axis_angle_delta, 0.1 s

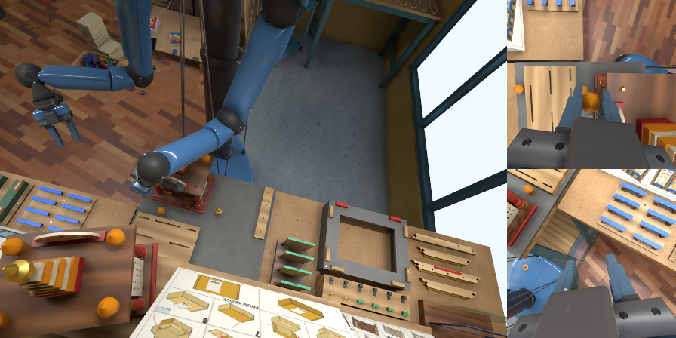R 408 -403 986, 44 37 -82, 64 -77 0, 44. L 510 -73 1030, -8 -37 -92, -98 18 1, 27. Base. Camera 767 244 1822, -47 1 -89, -22 97 13

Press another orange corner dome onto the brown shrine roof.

right position: 0.0 0.0 0.0
left position: -2.4 -1.2 1.7; rotation: 0.00 0.00 1.00 9.0; gripper: 0.0
base: 0.0 0.0 0.0
